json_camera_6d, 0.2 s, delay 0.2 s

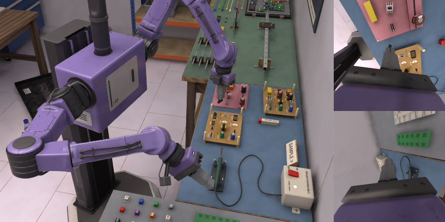R 123 209 1041, 75 61 24, -62 53 58, 0. L 230 -65 1533, 1 80 60, 73 41 -55, 1. Base. Camera 1748, -1 -80 -60
{"right": {"position": [0.123, 0.209, 1.041], "rotation": [-0.232, 0.588, -0.775, -0.619, 0.525, 0.584], "gripper": 0.000}, "left": {"position": [0.230, -0.065, 1.533], "rotation": [0.688, -0.442, 0.576, 0.726, 0.409, -0.553], "gripper": 0.001}, "base": [0.000, 0.000, 0.000]}

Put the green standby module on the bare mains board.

{"right": {"position": [0.124, 0.210, 1.041], "rotation": [-0.234, 0.588, -0.774, -0.618, 0.525, 0.585], "gripper": 0.000}, "left": {"position": [0.217, -0.042, 1.493], "rotation": [0.983, -0.118, 0.138, 0.182, 0.589, -0.787], "gripper": 0.000}, "base": [0.000, 0.000, 0.000]}
